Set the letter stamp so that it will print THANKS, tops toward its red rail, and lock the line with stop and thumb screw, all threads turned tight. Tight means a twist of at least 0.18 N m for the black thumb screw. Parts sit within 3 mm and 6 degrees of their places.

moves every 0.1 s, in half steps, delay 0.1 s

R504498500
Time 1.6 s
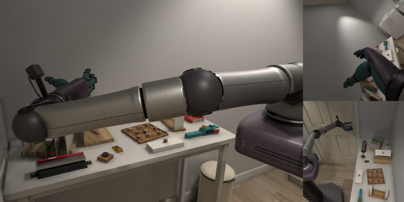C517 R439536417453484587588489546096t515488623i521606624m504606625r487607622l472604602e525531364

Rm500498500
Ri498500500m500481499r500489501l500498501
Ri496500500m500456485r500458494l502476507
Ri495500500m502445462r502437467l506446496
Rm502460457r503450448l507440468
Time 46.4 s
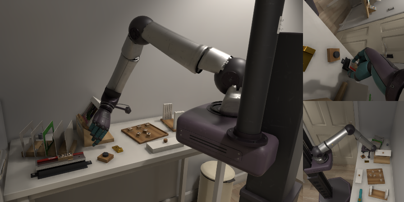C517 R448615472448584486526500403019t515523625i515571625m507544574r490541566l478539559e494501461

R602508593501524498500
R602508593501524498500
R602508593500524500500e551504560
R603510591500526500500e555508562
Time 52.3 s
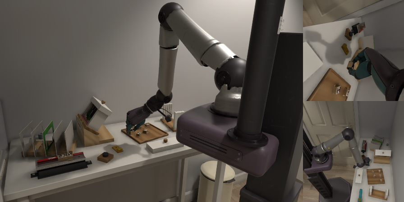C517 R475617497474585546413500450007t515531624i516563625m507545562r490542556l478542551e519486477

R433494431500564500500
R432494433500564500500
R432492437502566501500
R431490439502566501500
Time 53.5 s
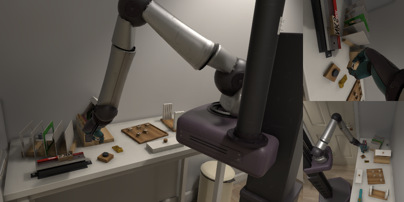C517 R444614468525584547412499548007t515531624i516563625m507545562r489543556l478542551e488487418

R451496457500550500500e483532534
R438492447500560500500e475552537
R427494437500570500500
R439500441498564499500
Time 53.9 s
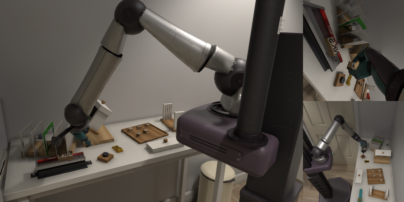C517 R431613456542584533440499580007t515531624i516563625m507545562r489543556l478542551e484496423

R459506454498546499500
R481508476498524499500
R494508490500510500500
hold
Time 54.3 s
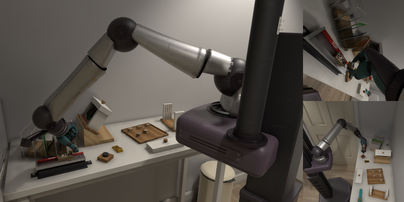C517 R428615451548584525453500588007t515531624i516563625m507545562r489543556l478542551e480506423

hold
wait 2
R504498502
R504498505
hold
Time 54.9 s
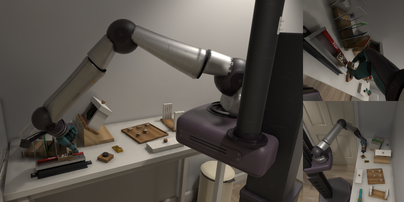C517 R428615452547584525453500588007t515531624i516563625m507545562r489543556l478542551e480506423

R505498503
hold
hold
hold
R504502500501500503500
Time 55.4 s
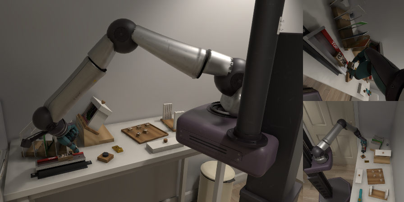C517 R428615452547584525453500588007t515531624i516563625m507545562r489543556l478542551e480506423

R504508500500502504500
R507514499502504505500
R509518500502504505500
R509520500
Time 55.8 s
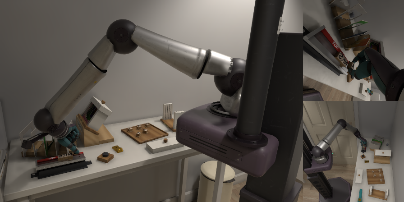C517 R429618452545585525455498589007t515531624i516563625m507545562r489543556l478542551e480507422

R507518499501502503500t503516495
R501514498
R496508495
R490502492
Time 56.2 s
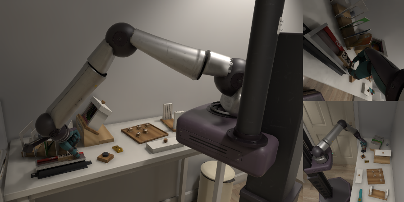C517 R429620452545586525456497590007t516531624i516563625m507545562r489543556l478542551e479509422

R485502490
R482500488
R479500488
R482500490
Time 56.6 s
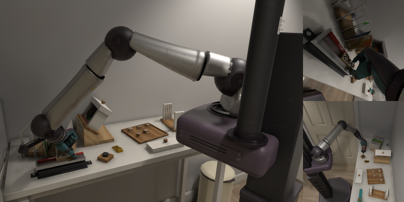C517 R425621450545586525456497590007t515531624i516563625m507545562r489543556l478542551e478512421

R489500494
R497500496
hold
hold
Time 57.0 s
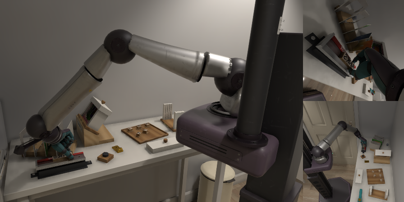C517 R423621449545586525456497590007t515532624i516563625m507545562r489543556l478542551e478513421

Rt503512496i501488496
Rt501504499i500496499
Rt500499500i500501500
Rt500497500i500503500
Rt501495500i501504500
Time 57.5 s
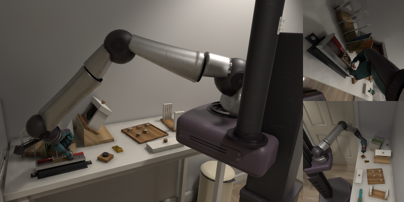C517 R423621449545586525456497590009t514531624i515565625m507545562r489543556l478542551e478513421

Rt501492500i500506500m500499505r500500503l501498502
Rt501492501i500504500m500498507r500499504l501497503
Rt501493501m499499508r500498507l500498505
Rt501498500m499500506r500499504l500499504
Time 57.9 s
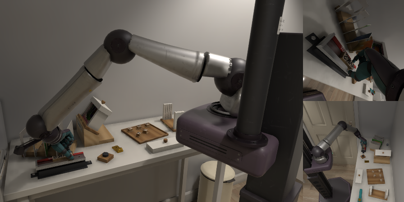C517 R423621449545586525456497590019t515523624i515570625m507543568r490542559l479539554e478513421

R503488499t500501500m500500505r500501503
R503476499m500500502r500500502l501500502
R502454501m500500502r500500502e509466496
R506440506499502502500l501500502
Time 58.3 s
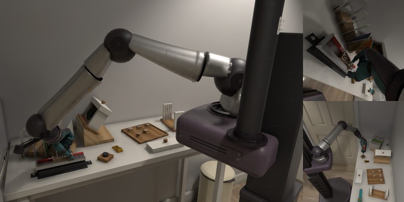C517 R423618449545586525456497590019t515523624i515571625m506543573r490541564l478539558e479510421

R520440518498506508500r500500501
R537452536494512515500r500499501
R560470565489520524500
R580484587486528533500r500499501e545418555
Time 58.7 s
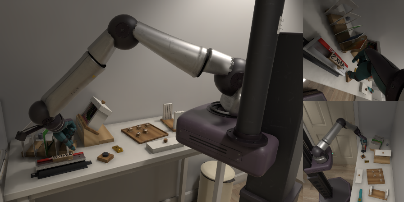C517 R428609455539590519462497592019t515523624i515571625m506543574r490541565l479539559e483498425

R597492602485534540500e551418556
R604494605487536545500e554424551
R607496607490536547500e552436542
R607498607492536548500e545450530
